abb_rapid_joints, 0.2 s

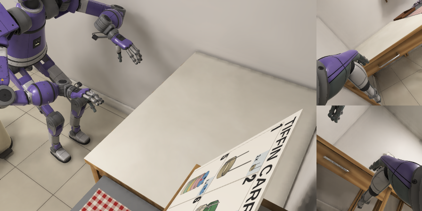R joints 72 40 -92 111 -55 -80 106, 536 -91 767, 82 0 -57, 57 0 82, 96, tips 15 -12 123, 21 101 126, 4 107 125, -13 107 122. L joints 82 49 -51 129 24 -85 61, 546 156 888, 28 0 -96, -96 0 -28, 96, tips 15 12 123, 21 -104 125, 4 -106 125, -13 -107 122. Torso joints 328. Base. Camera 1400 -783 1744, -43 59 -68, 83 56 -3
T_ROB_R: MoveAbsJ [72.3,39.6,-91.6,110.8,-55.0,-80.0,106.2], vmax, fine, tool0;
T_ROB_R: g_MoveTo 96.0;
T_ROB_R: Set_thumb [15.1,-12.4,122.9];
T_ROB_R: Set_index [20.8,101.4,125.6];
T_ROB_R: Set_middle [4.0,106.6,125.1];
T_ROB_R: Set_ring [-13.0,106.9,121.9];
T_ROB_L: MoveAbsJ [81.5,49.2,-51.1,128.7,24.4,-84.8,60.9], vmax, fine, tool0;
T_ROB_L: g_MoveTo 96.0;
T_ROB_L: Set_thumb [14.9,12.1,123.0];
T_ROB_L: Set_index [21.5,-103.7,124.9];
T_ROB_L: Set_middle [3.7,-105.8,125.5];
T_ROB_L: Set_ring [-12.7,-106.8,121.7];
Set_torso [327.6];
Set_base [0.0,0.0,0.0];

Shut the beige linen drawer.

Stop;
